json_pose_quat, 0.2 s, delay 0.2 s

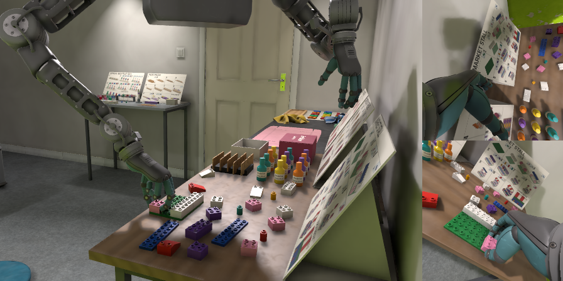R 284 -199 25, 3 3 -100, 69 72 4, 26, tips 15 25 124, 24 66 125, 5 66 124, -10 43 56. L 302 305 308, -46 0 -89, -89 0 46, 96, tips 15 12 123, 21 -106 124, 4 -106 125, -13 -107 122. Base. Camera 1121 -364 390, -91 34 -22, 34 94 2
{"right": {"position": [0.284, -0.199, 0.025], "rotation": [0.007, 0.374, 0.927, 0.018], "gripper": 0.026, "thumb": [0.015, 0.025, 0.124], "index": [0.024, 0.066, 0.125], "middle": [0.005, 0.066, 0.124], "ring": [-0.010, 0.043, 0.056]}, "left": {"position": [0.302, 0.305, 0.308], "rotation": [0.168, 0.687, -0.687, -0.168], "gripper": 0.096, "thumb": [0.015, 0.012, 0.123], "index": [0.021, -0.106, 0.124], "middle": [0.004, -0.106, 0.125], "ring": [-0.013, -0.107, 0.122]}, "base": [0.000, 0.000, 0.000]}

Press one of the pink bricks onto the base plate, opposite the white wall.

{"right": {"position": [0.284, -0.199, 0.032], "rotation": [0.007, 0.374, 0.927, 0.017], "gripper": 0.035, "thumb": [0.015, 0.020, 0.124], "index": [0.024, 0.072, 0.125], "middle": [0.006, 0.072, 0.125], "ring": [-0.010, 0.042, 0.057]}, "left": {"position": [0.302, 0.305, 0.307]}}
